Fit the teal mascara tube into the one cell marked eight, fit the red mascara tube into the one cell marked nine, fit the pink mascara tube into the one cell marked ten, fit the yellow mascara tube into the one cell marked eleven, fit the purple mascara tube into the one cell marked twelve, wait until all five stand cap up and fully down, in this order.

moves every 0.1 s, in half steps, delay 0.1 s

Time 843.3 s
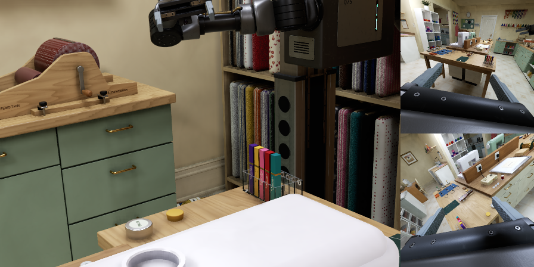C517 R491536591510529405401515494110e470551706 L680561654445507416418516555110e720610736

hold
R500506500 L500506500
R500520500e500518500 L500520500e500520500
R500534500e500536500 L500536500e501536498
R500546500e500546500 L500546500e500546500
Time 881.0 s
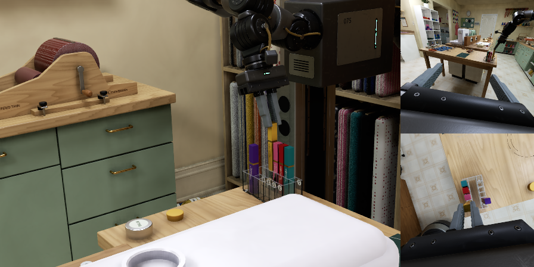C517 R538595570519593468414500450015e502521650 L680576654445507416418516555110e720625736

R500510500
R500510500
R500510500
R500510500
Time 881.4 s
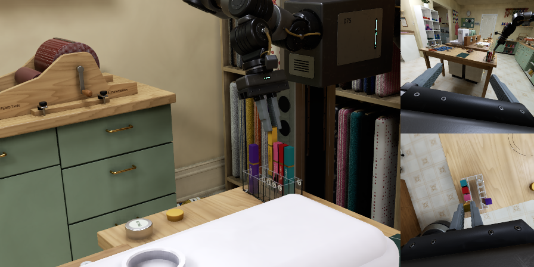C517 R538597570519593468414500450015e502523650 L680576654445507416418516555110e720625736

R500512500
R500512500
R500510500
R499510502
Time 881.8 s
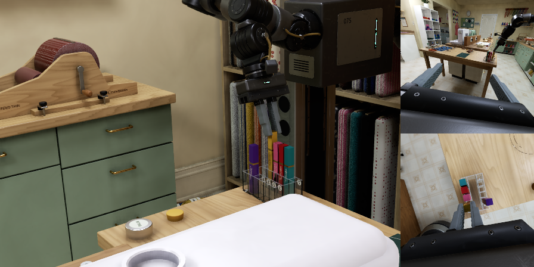C517 R538600570519593468414500450015e502524649 L680576654445507416418516555110e720625736

R499510502
R502510501
R502512501
R500512500
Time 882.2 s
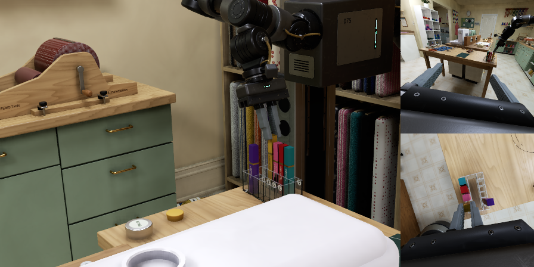C517 R538602570519593468414500450015e501525649 L680576654445507416418516555110e720625736

R500510500
R500510500
R500510500
R500508500
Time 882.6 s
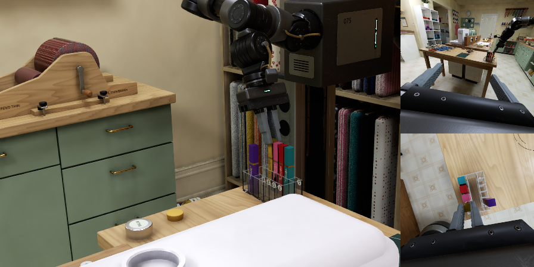C517 R538605570519593468413500450015e501527649 L680576654445507416418516555110e720625736

hold
R500500500
hold
hold
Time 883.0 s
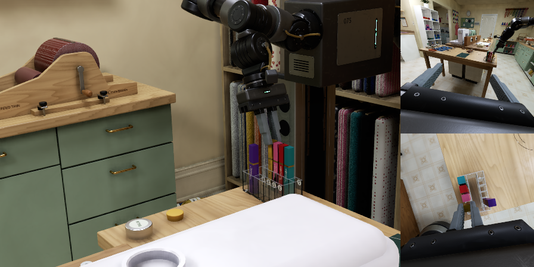C517 R538605570519593468414500450015e501527648 L680576654445507416418516555110e720625736

hold
hold
hold
R499500502500500500516
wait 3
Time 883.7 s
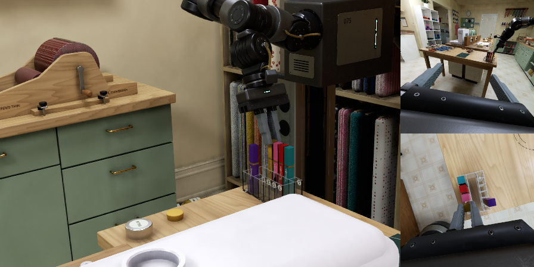C517 R538605570519593468413500450020e501527649 L680576654445507416418516555110e720625736

hold
hold
R502494501
R500488500
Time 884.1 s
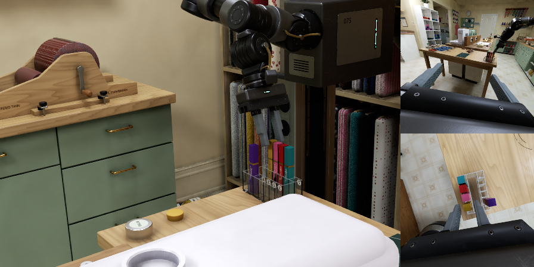C517 R538605570519593468414500450031e501527649 L680576654445507416418516555110e720625736

R500482500
R500476500
R498474499498500499500
R493480497
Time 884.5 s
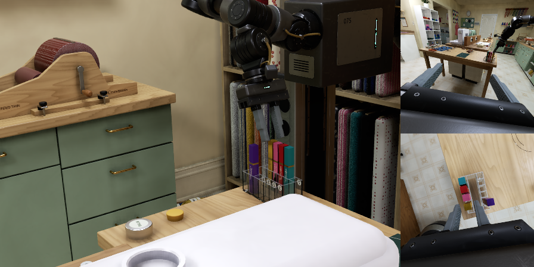C517 R538602570519593468413500450031e501525649 L680576654445507416418516555110e720625736

R482492492498500499500
R470498484
R463502481496500498500
R461502480
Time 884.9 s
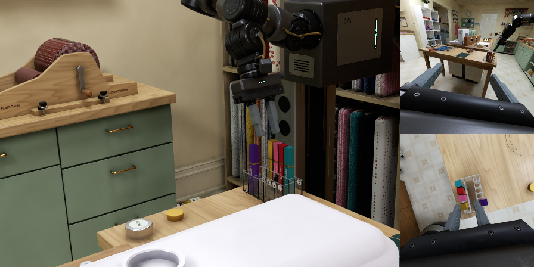C517 R534599568519592467414500450031e501525650 L680576654445507417418516555110e720625736

R466502482496500498500
R477502487
R485502493
hold
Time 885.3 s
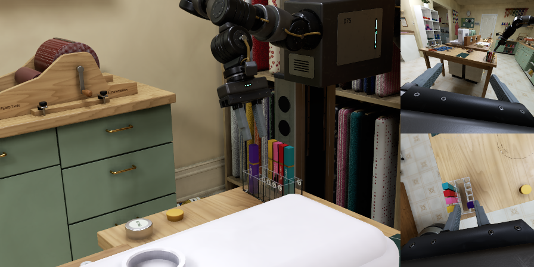C517 R527600564521591465414500450031e500527650 L680576654445507417418516555110e720625736

R498500499
hold
hold
R500506500
R500516500
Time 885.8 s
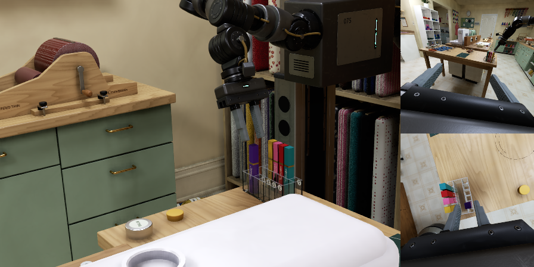C517 R526600564521591465414500450031e500527650 L680576654445507416418516555110e720625736

R500528500
R500534500
R502532501
R502526501
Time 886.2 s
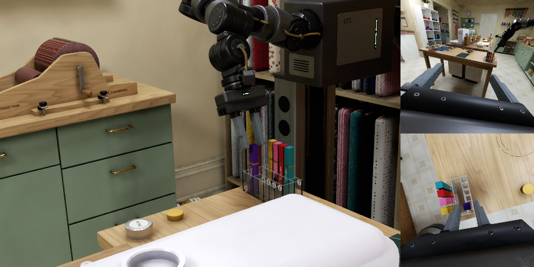C517 R526605564521591465414500450031e499530649 L680576654445507416418516555110e720625736

R499516502
R500506500
R500500500
hold
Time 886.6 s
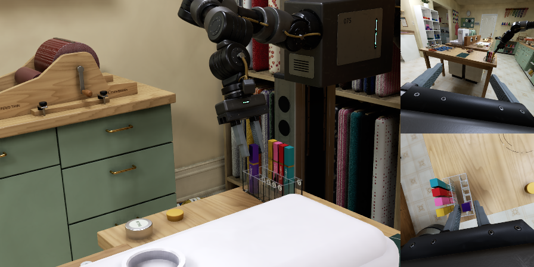C517 R526609564521591465414500450031e499532649 L680576654445507416418516555110e720625736

hold
R500500500500500500469
hold
hold
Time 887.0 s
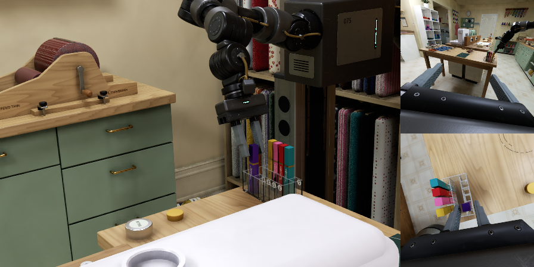C517 R526609564521591465414500450029e499532649 L680576654445507416418516555110e720625736

hold
hold
hold
R502484501
R502468501
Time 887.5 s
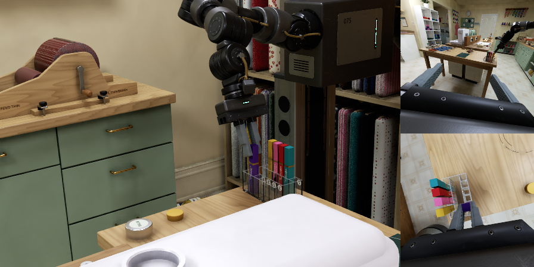C517 R526609564521591465414500450015e499532649 L680576654445507416418516555110e720625736

R500456500
R500454500
R500456500
R500462504
